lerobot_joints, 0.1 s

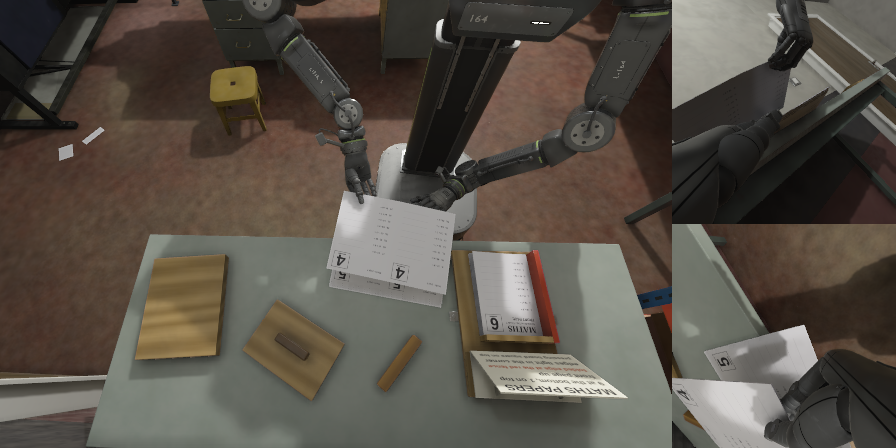R joints 17 74 -66 123 -18 -30 -102, 438 -249 823, 91 41 0, 2 -5 -100, 0, tips 13 33 105, 17 42 105, 4 42 104, -11 40 102, -23 40 91. L joints 29 10 -115 61 96 63 -38, 367 -84 638, 60 -49 -63, -49 39 -78, 26, tips 47 -87 63, 22 -121 81, 3 -129 86, -15 -122 82, -33 -103 71. Torso joints 714. Base. Camera 795 -216 1484, -40 -11 -91, -18 98 -4
{"right_j1.pos": 16.9, "right_j2.pos": 74.4, "right_j3.pos": -66.1, "right_j4.pos": 123.2, "right_j5.pos": -17.7, "right_j6.pos": -29.9, "right_j7.pos": -101.5, "right_grip.pos": 0, "right_thumb_x.pos": 12.8, "right_thumb_y.pos": 32.6, "right_thumb_z.pos": 104.6, "right_index_x.pos": 17.2, "right_index_y.pos": 41.8, "right_index_z.pos": 105.2, "right_middle_x.pos": 3.5, "right_middle_y.pos": 41.8, "right_middle_z.pos": 104.1, "right_ring_x.pos": -10.6, "right_ring_y.pos": 40.3, "right_ring_z.pos": 102.4, "right_little_x.pos": -23.4, "right_little_y.pos": 39.5, "right_little_z.pos": 91.5, "left_j1.pos": 29.4, "left_j2.pos": 9.7, "left_j3.pos": -115.0, "left_j4.pos": 60.8, "left_j5.pos": 96.1, "left_j6.pos": 63.5, "left_j7.pos": -38.2, "left_grip.pos": 32, "left_thumb_x.pos": 46.6, "left_thumb_y.pos": -86.8, "left_thumb_z.pos": 62.9, "left_index_x.pos": 22.4, "left_index_y.pos": -121.2, "left_index_z.pos": 80.9, "left_middle_x.pos": 3.2, "left_middle_y.pos": -129.2, "left_middle_z.pos": 85.7, "left_ring_x.pos": -14.7, "left_ring_y.pos": -121.7, "left_ring_z.pos": 81.6, "left_little_x.pos": -33.1, "left_little_y.pos": -103.1, "left_little_z.pos": 71.1, "t1.pos": 714.4, "forward.pos": 0.0, "left.pos": 0.0, "turn_left.pos": 0.0}

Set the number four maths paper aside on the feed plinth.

{"right_j1.pos": 15.8, "right_j2.pos": 76.2, "right_j3.pos": -63.7, "right_j4.pos": 120.9, "right_j5.pos": -18.0, "right_j6.pos": -31.3, "right_j7.pos": -95.8, "right_grip.pos": 0, "right_thumb_x.pos": 13.8, "right_thumb_y.pos": 45.7, "right_thumb_z.pos": 99.6, "right_index_x.pos": 16.7, "right_index_y.pos": 37.8, "right_index_z.pos": 103.3, "right_middle_x.pos": 3.7, "right_middle_y.pos": 39.8, "right_middle_z.pos": 103.2, "right_ring_x.pos": -10.8, "right_ring_y.pos": 39.1, "right_ring_z.pos": 102.1, "right_little_x.pos": -23.6, "right_little_y.pos": 39.3, "right_little_z.pos": 91.4, "left_j1.pos": 29.4, "left_j2.pos": 9.7, "left_j3.pos": -115.0, "left_j4.pos": 60.8, "left_j5.pos": 96.1, "left_j6.pos": 63.5, "left_j7.pos": -38.3, "left_grip.pos": 32, "left_thumb_x.pos": 47.2, "left_thumb_y.pos": -86.5, "left_thumb_z.pos": 63.1, "left_index_x.pos": 22.3, "left_index_y.pos": -121.0, "left_index_z.pos": 81.6, "left_middle_x.pos": 3.2, "left_middle_y.pos": -129.1, "left_middle_z.pos": 85.8, "left_ring_x.pos": -15.2, "left_ring_y.pos": -121.3, "left_ring_z.pos": 82.1, "left_little_x.pos": -33.0, "left_little_y.pos": -102.7, "left_little_z.pos": 71.5, "t1.pos": 714.4, "forward.pos": 0.0, "left.pos": 0.1, "turn_left.pos": 0.0}
